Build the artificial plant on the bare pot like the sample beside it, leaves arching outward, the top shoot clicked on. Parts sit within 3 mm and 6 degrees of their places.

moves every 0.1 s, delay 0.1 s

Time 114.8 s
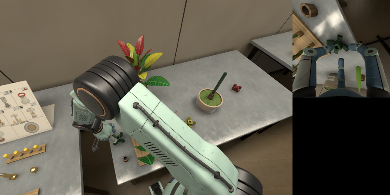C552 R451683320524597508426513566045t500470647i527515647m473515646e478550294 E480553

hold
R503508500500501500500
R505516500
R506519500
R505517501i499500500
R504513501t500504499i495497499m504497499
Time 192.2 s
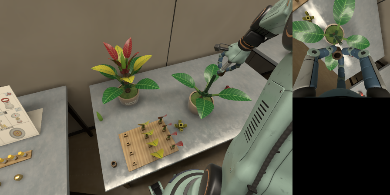C552 R590609377492597523565487575020t500478646i509505642m481511646e558514292 E480553

R494517517
R497516510498500500500
R498513503
R499512500
R500511500
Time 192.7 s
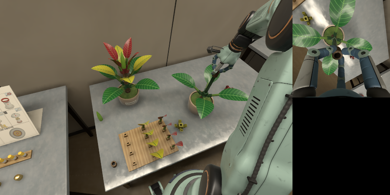C552 R588617382492598519565491575020t500478646i509505642m481511646e560518299 E480553

R500510500
R500505500
hold
R500500500
hold
R500501500499500500500
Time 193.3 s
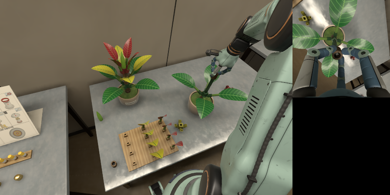C552 R588620382492598519565491575020t500478646i509505642m481511646e560519300 E480553

R500503500495500498500
R500507501490500496500
R499510502487500495500
R499511503486500495500i498499499m511488494
R500510502486500495500
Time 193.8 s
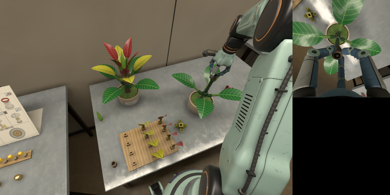C552 R588624382498600501565500576020t500478646i508504642m481511646e560525308 E480553

R500510501486500495500
R499511501486500494500i501501500m510486493
R499512502486500494500
R499512502486500495500
R500511501485500495500i498499499m510487494
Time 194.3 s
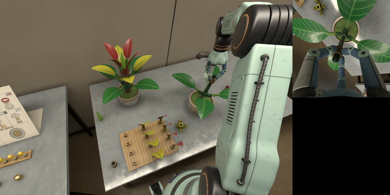C552 R588630382508597475565514574020t500478646i509505641m481512646e560537321 E480553

R500511501485500495500
R499512501486500494500
R499512501486500494500i501501501m509486494
R499515501486500495500
R500525501491500497500
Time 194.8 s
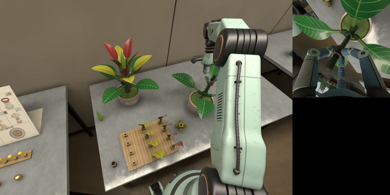C552 R588636382517585450568527569020t500478646i508504642m481512646e560556333 E480553

R500534500496500498500
R500535499i498499499m510487494
R500532500500500500500
R500523500i500501500
R500514500t500508497i500501500m508491495
